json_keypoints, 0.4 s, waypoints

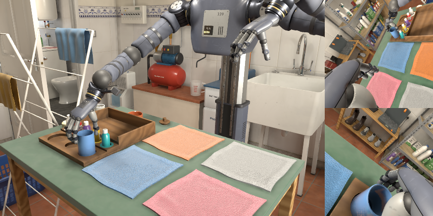R 701 -189 87, 0 0 -100, 100 -2 0, 77, tips 15 1 124, 21 92 125, 4 93 126, -13 93 122, -27 91 109. L 380 281 382, 0 0 -100, -77 64 0, 96, tips 15 12 123, 21 -106 124, 4 -106 125, -13 -107 122, -28 -104 102. Base. Camera 1237 634 507, -73 -61 -32, -64 77 -1
{"right": {"points": [700.8, -188.9, 207.1, 652.6, -188.0, 87.1, 749.2, -189.5, 87.2], "thumb": [14.9, 0.7, 124.5], "index": [21.0, 92.2, 125.3], "middle": [3.9, 92.5, 125.6], "ring": [-12.8, 92.6, 121.9], "little": [-26.9, 90.9, 108.5]}, "left": {"points": [379.6, 280.3, 502.0, 335.4, 317.9, 382.0, 424.2, 243.3, 381.9], "thumb": [15.0, 12.0, 123.1], "index": [21.1, -105.7, 124.2], "middle": [4.0, -106.2, 125.3], "ring": [-12.6, -106.9, 121.5], "little": [-28.1, -104.4, 102.2]}, "base": [0.0, 0.0, 0.000]}

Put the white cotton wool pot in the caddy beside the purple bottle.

{"right": {"points": [700.8, -188.3, 230.0, 652.8, -187.5, 110.0, 749.1, -188.9, 110.1], "thumb": [15.4, 1.3, 124.4], "index": [20.9, 91.9, 125.2], "middle": [4.0, 92.8, 125.6], "ring": [-12.7, 92.8, 121.9], "little": [-27.8, 94.2, 106.9]}, "left": {"points": [379.5, 280.2, 502.0, 335.3, 317.8, 382.0, 424.1, 243.2, 382.0]}}
